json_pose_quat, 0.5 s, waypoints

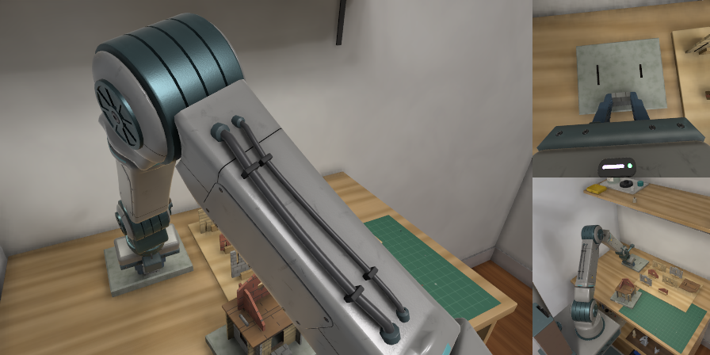R 645 171 35, 45 1 -89, 1 -100 0, 32. Base. Camera 23 202 592, 77 -38 -51, -43 -90 1
{"arm": {"position": [0.645, 0.171, 0.035], "rotation": [0.002, -0.973, -0.005, -0.231], "gripper": 0.032}, "base": [0.000, 0.000, 0.000]}

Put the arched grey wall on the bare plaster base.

{"arm": {"position": [0.640, 0.171, 0.045], "gripper": 0.048}}
